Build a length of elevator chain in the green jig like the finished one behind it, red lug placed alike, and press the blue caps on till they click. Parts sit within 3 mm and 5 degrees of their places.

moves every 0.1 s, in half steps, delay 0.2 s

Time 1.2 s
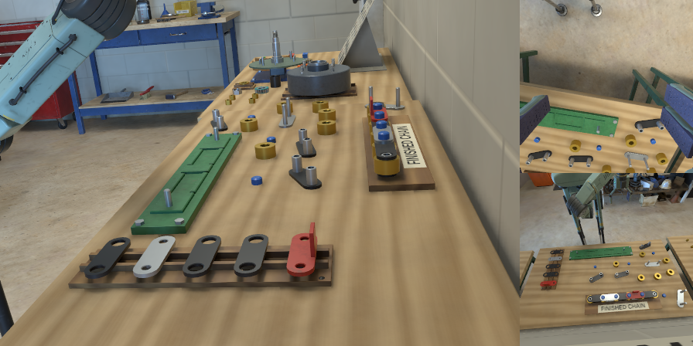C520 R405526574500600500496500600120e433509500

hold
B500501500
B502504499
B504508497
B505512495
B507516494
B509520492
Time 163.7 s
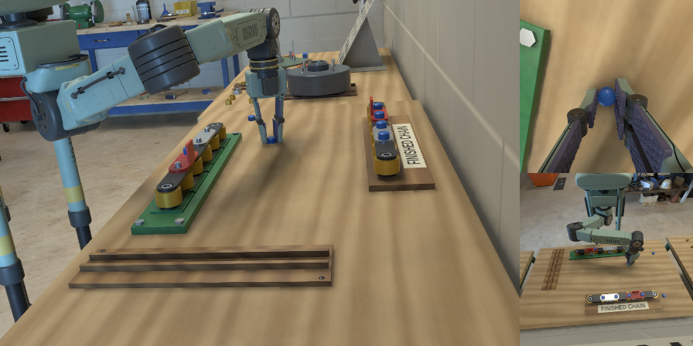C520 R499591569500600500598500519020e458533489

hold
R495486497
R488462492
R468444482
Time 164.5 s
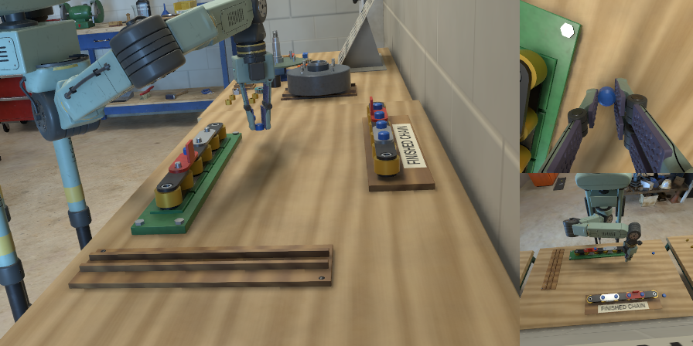C520 R489579564501600500598499519019e449528483

R411460450
R420468454
R432480461
R453492473
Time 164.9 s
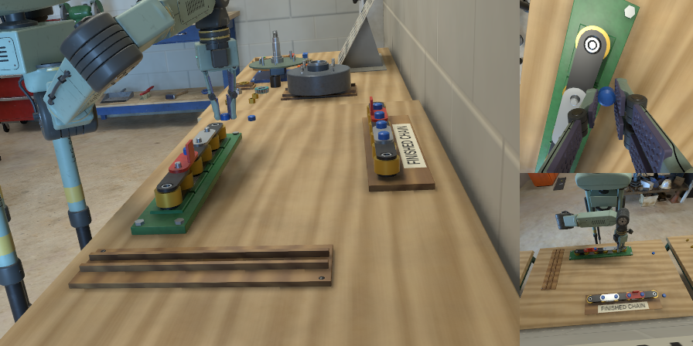C520 R473571555501600500598499519019e437526475

R477500487
hold
R500500500500500500500
hold
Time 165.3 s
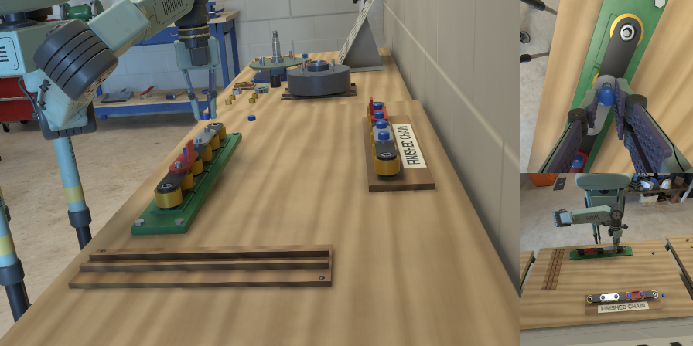C520 R465569550500600500598500519019e429528469

hold
R500518500
R500534500
R500534500
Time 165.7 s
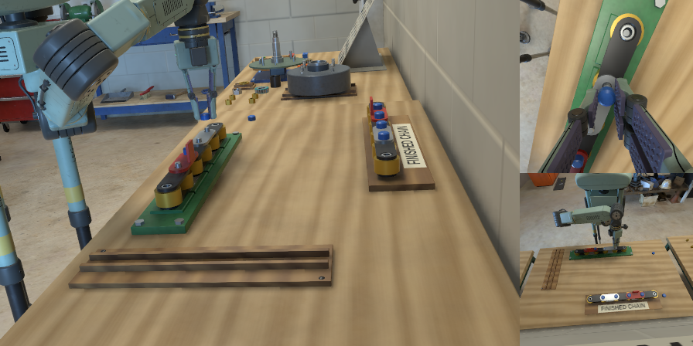C520 R465569550500600500598500519019e428528469

R500524500
R500512500
hold
hold
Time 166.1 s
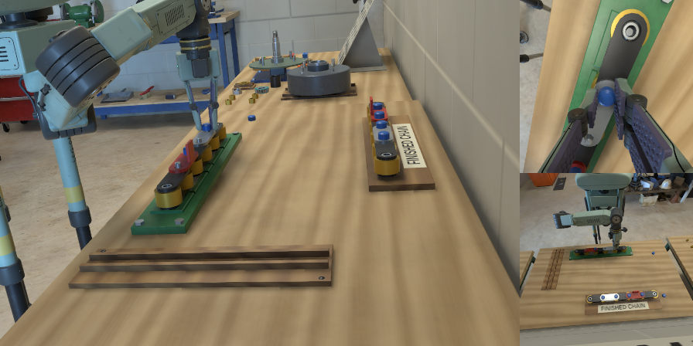C520 R465576550500600500598500519019e429530468

R500502500500500500510
R500502500500500500507
hold
hold
R500496500
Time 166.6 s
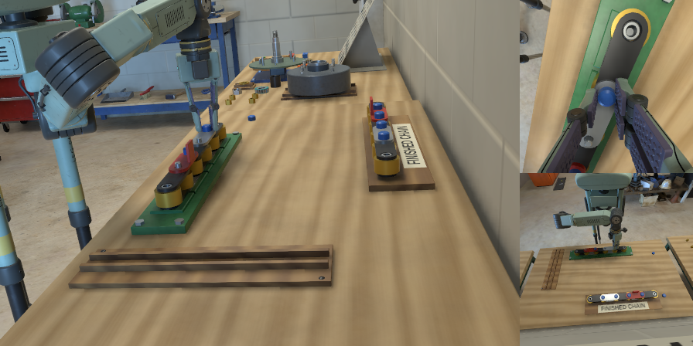C520 R465576550500600500598500519023e429531468

R500486500
R500476500
R500480500
hold
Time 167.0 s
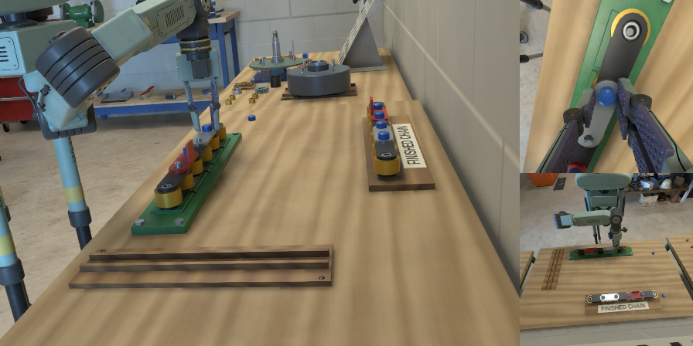C520 R465575550500600500598500519026e429530468

hold
hold
R500500500500500500474
hold
hold
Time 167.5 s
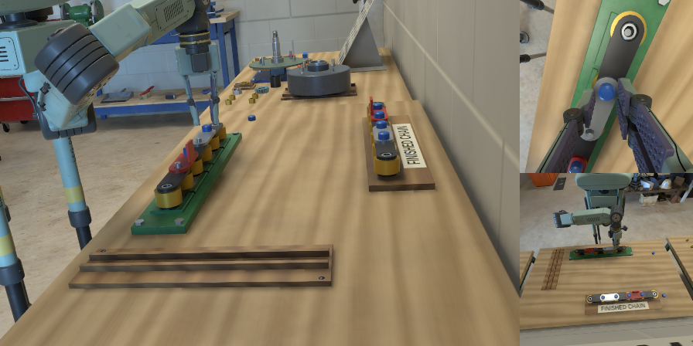C520 R465572550500600500598500519026e429529469

hold
hold
hold
R500506500
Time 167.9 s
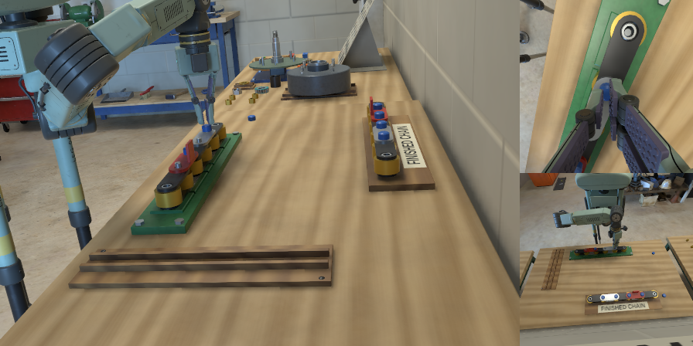C520 R465572550500600500598500519003e429529469

R500516500
R500524500
R500526502
R500530502
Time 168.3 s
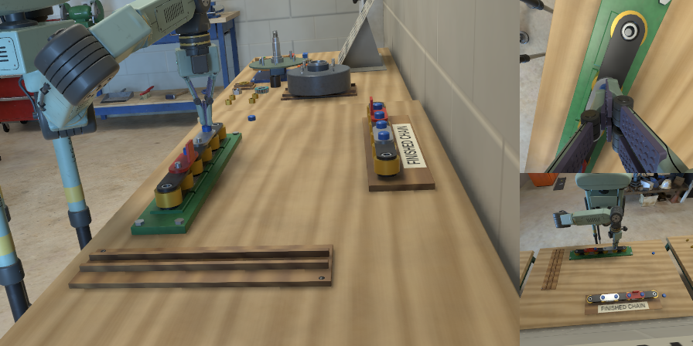C520 R465574550500600500598500519000e429530469

hold
R500522500
R500512500
R500502502
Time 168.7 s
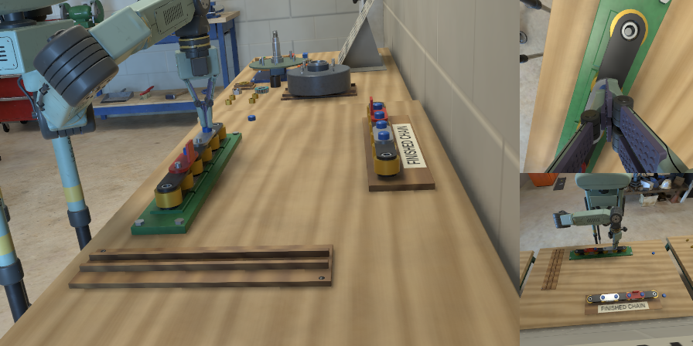C520 R465574550501600500598499519000e429530468

R498496502
R498492502
R500494500
hold
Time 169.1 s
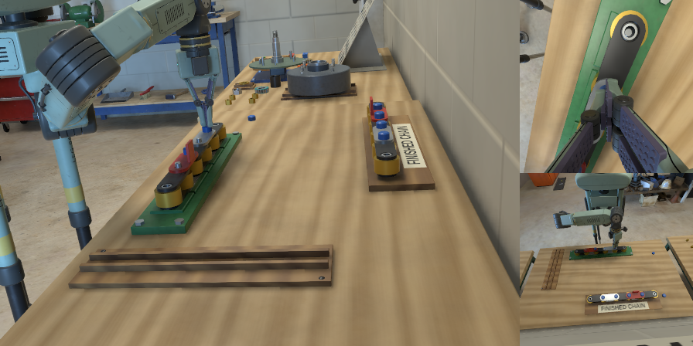C520 R465574550500600500598500519000e429530469

hold
hold
R500500500500500500527
hold
hold
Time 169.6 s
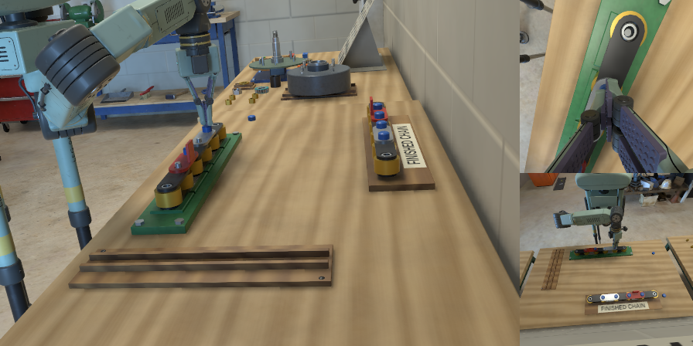C520 R465573550500600500598500519000e429530469

hold
hold
hold
hold
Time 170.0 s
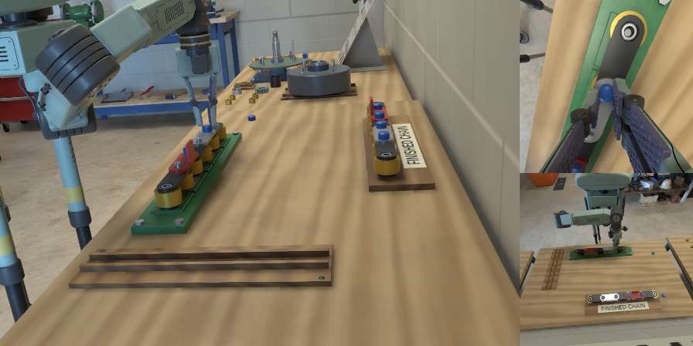C520 R465573550500600500598500519019e429530469

hold
R500506500
R500516500
R498518498
hold
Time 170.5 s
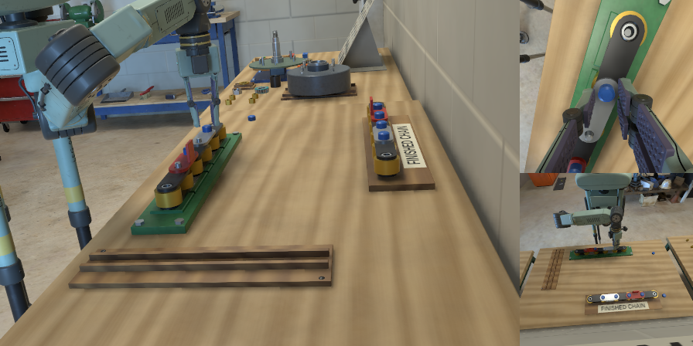C520 R465573550500600500598500519027e429530469

R500502500
hold
hold
R500500500500500500473
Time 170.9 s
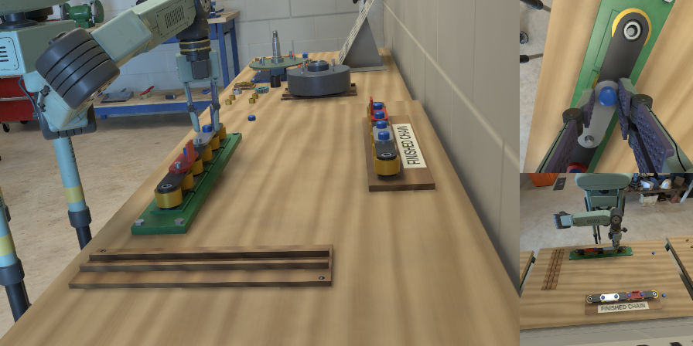C520 R464576550500600500598500519027e429531468

hold
hold
hold
hold
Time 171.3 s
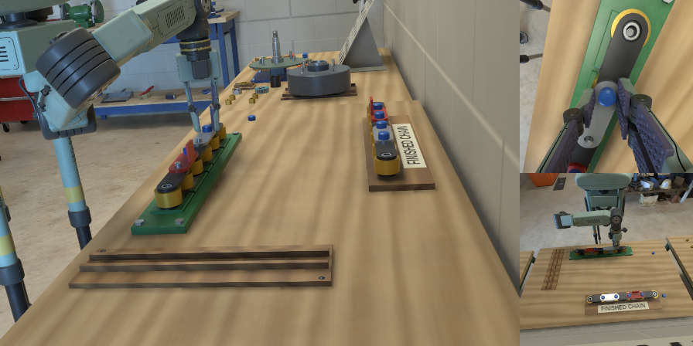C520 R465576550500600500598500519024e429531468

hold
hold
hold
hold
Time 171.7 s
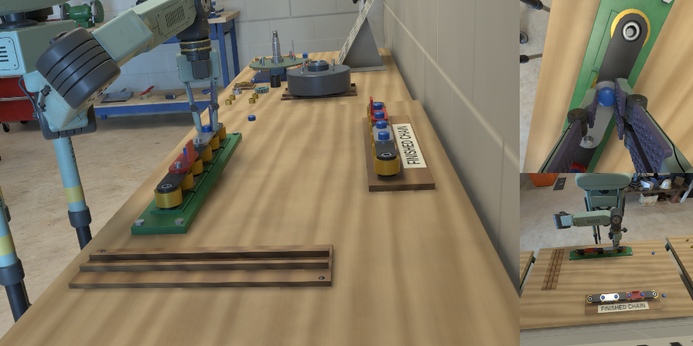C520 R465576550500600500598500519019e429531468

R500496498
hold
hold
hold
R500496500498500500513
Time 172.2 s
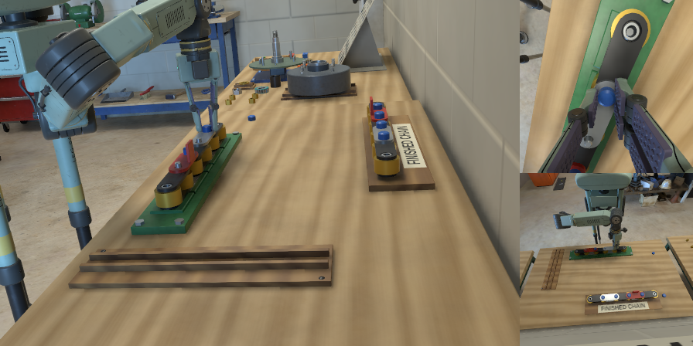C520 R465576550500600501598500519019e429531468

hold
R500496500
hold
hold
hold
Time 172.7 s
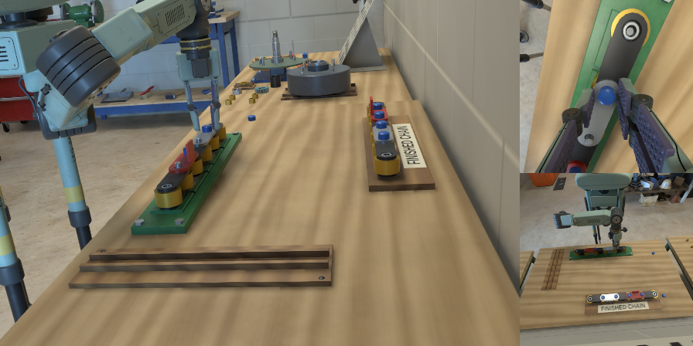C520 R465575550500600500598500519032e429530469

R501488506
R506466517
R513460542
R523476577
R528502600e597484571
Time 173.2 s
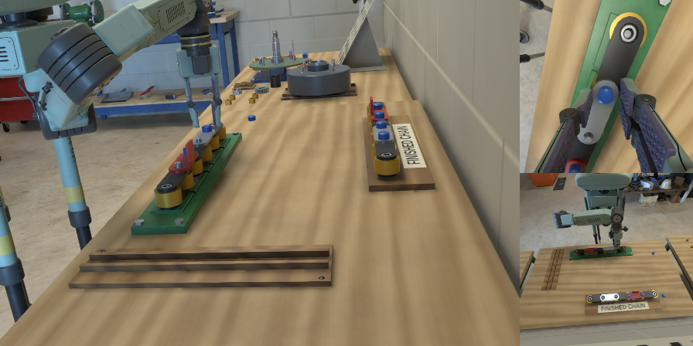C520 R465572551500600500598500519032e430528470

R532516612e610500581
R532524610502500500500e610524584
R532524608e593516588
R532526610e580506595
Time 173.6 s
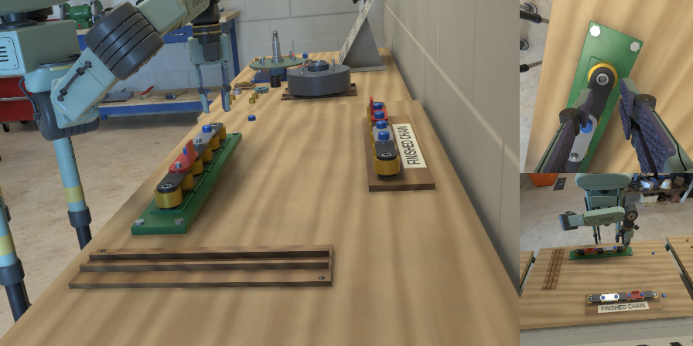C520 R471571572500600499598501519032e453524488

R532524610e566500596
R532524608e569526600
R532526608e563532601
R532526608e551522602
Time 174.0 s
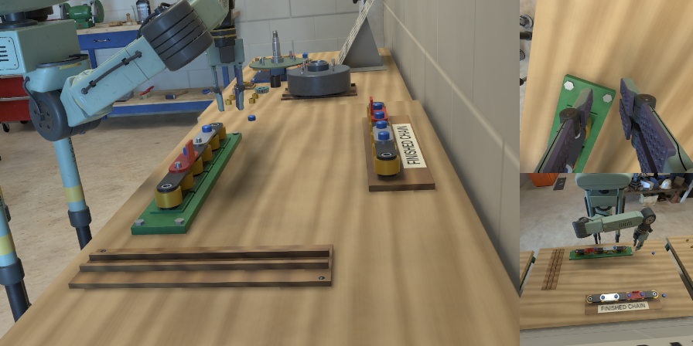C520 R478576594499600499598501519032e468527508

R532526612
R530524600
R526520584
R518514555
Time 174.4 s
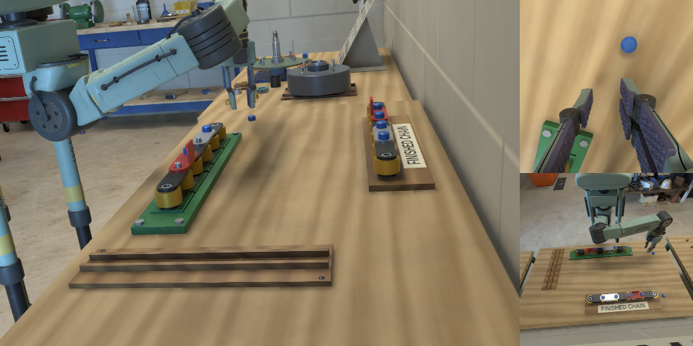C520 R484581616499600499598501519032e477530530

R508506527
hold
hold
hold
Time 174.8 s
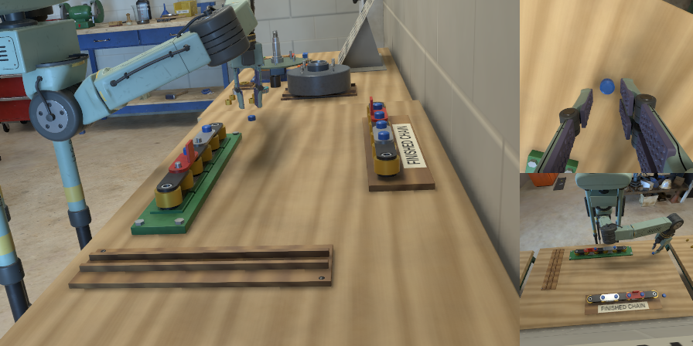C520 R487583626500600499598500519032e478531537

R500520500
R502540500
R502544498
R500532498
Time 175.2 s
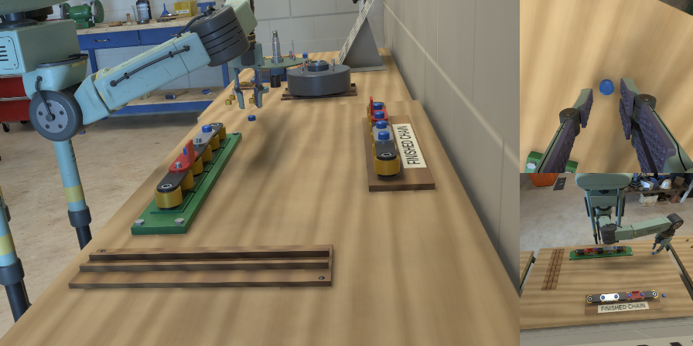C520 R487586626500600500598500519032e479533536

R498518500
R500506500
hold
hold
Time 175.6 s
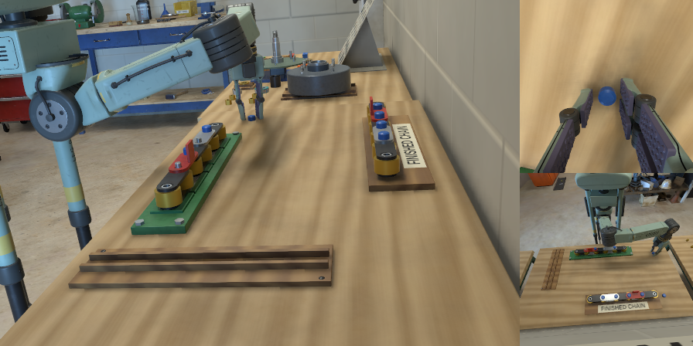C520 R487591626500600500598500519032e479534536

R500500500500500500468
hold
hold
hold
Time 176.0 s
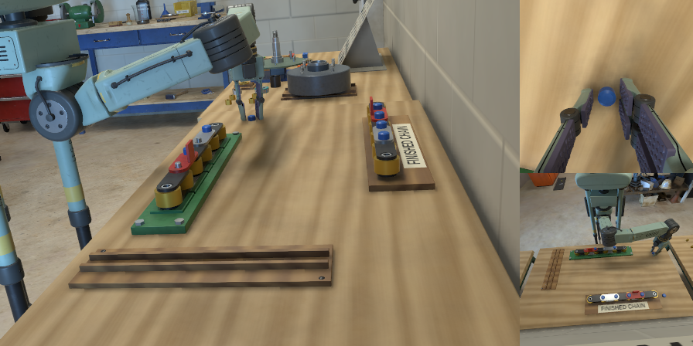C520 R487591626500600500598500519029e479535536

hold
hold
hold
hold
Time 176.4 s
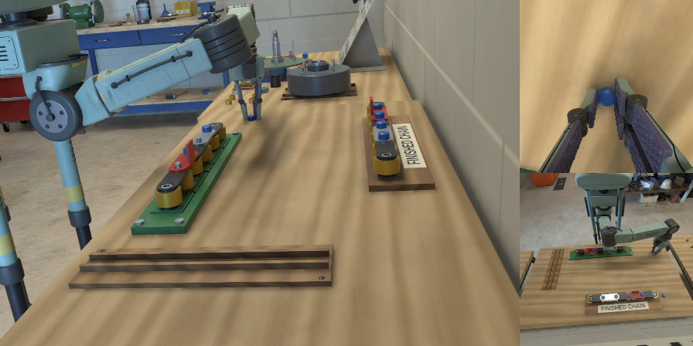C520 R487592626500600500598500519019e479535536

R498490492
R495470477
R487458452
R480458425
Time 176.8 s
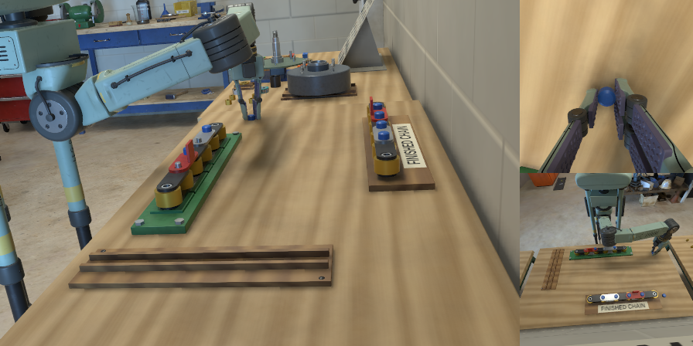C520 R487590625500600500598500519019e479534536

R475466403
R473472395
R470476392
R471476396
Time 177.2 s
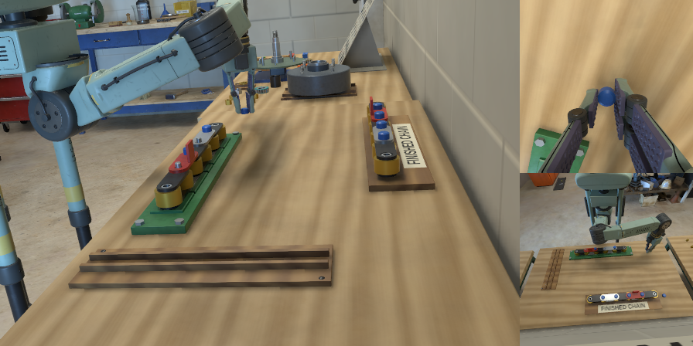C520 R483582609501600501598499519019e475530522

R471476396
R473476395
R473476393
R472476391
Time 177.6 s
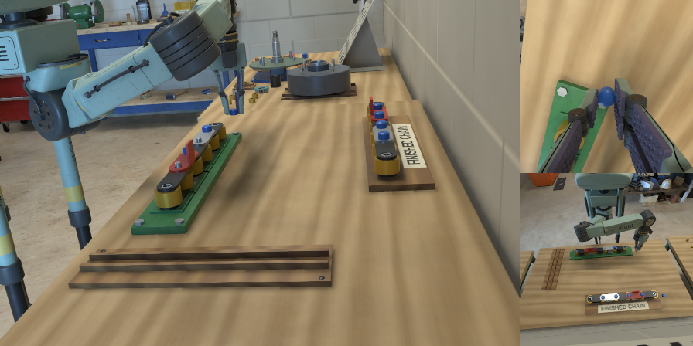C520 R477577588501600501598499519019e466530501

R471478396
R473476395e409500420
R473476395e400496426
R471476396e391494432
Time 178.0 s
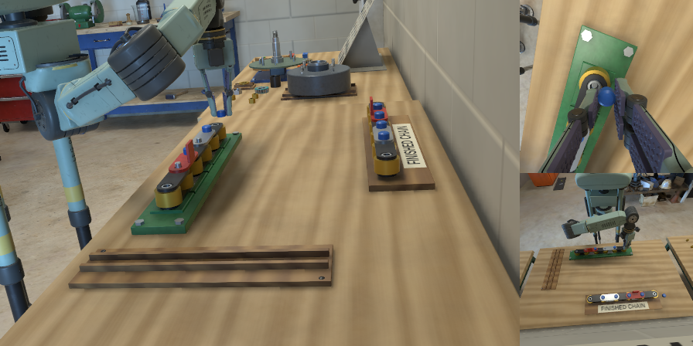C520 R470572563501600501598499519019e447533478

R470478392e382494440
R472482391e370486448
R475492405e381492460
R480510427e402496474
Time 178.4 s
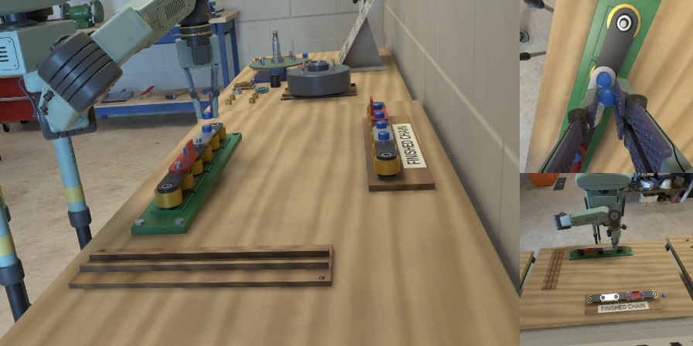C520 R465567542500600501598499519019e423532465

R488518454e435496485
R495512479
hold
hold
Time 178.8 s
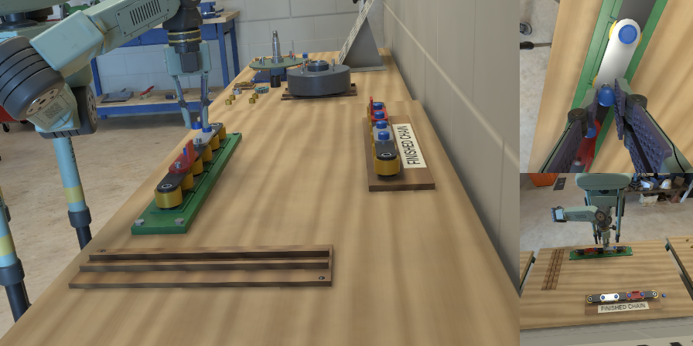C520 R462569531500600500598500519019e409531462

hold
R500518500
R500534500
R500536500
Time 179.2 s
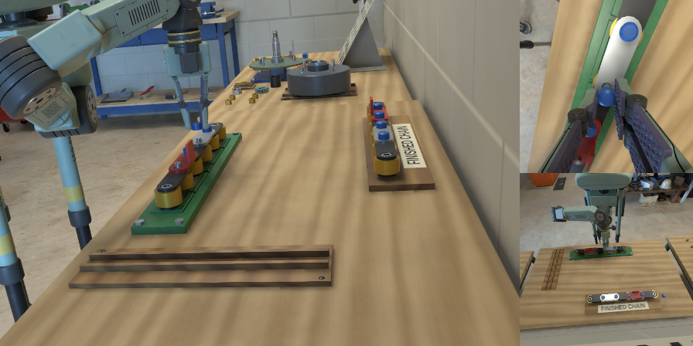C520 R462569531500600500598500519019e409531462

R500524500
hold
R500504500
hold
